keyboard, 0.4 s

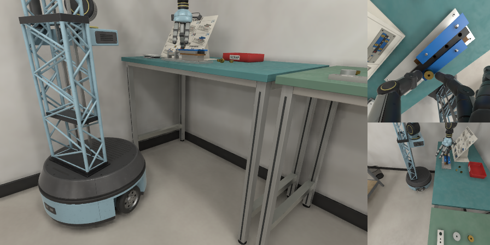R -4 4 1296, 0 100 1, -10 1 -99, 30, tips 0 -28 176, 30 125 157, 0 25 178, -30 125 157. Base. Camera 951, 0 35 94, 100 -1 0

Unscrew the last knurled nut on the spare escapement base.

> x25 thumb 0 7 0 index 0 1 -1 middle 0 -14 -1 ring 0 2 -1
